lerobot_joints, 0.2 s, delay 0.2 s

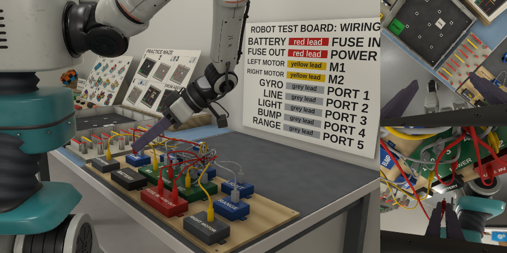R joints 41 134 -101 137 151 -51 43, 99 -284 110, 9 76 -64, -99 11 -1, 10. L joints 121 1 -95 69 -59 97 -111, 439 -43 330, 0 0 -100, 0 -100 0, 128. Torso joints 337. Base. Camera -709 -447 364, 97 4 -25, 4 -100 0
{"right_j1.pos": 41.1, "right_j2.pos": 134.4, "right_j3.pos": -101.5, "right_j4.pos": 136.8, "right_j5.pos": 151.1, "right_j6.pos": -51.2, "right_j7.pos": 43.1, "right_grip.pos": 8, "left_j1.pos": 121.5, "left_j2.pos": 1.1, "left_j3.pos": -94.7, "left_j4.pos": 69.2, "left_j5.pos": -59.1, "left_j6.pos": 97.4, "left_j7.pos": -111.1, "left_grip.pos": 100, "t1.pos": 336.7, "forward.pos": 0.0, "left.pos": 0.0, "turn_left.pos": 0.0}

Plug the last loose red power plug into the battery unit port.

{"right_j1.pos": 41.1, "right_j2.pos": 129.0, "right_j3.pos": -103.5, "right_j4.pos": 137.0, "right_j5.pos": 149.7, "right_j6.pos": -45.4, "right_j7.pos": 44.2, "right_grip.pos": 0, "left_j1.pos": 121.5, "left_j2.pos": 1.1, "left_j3.pos": -94.7, "left_j4.pos": 69.2, "left_j5.pos": -59.1, "left_j6.pos": 97.4, "left_j7.pos": -111.1, "left_grip.pos": 100, "t1.pos": 336.8, "forward.pos": 0.0, "left.pos": 0.0, "turn_left.pos": 0.0}
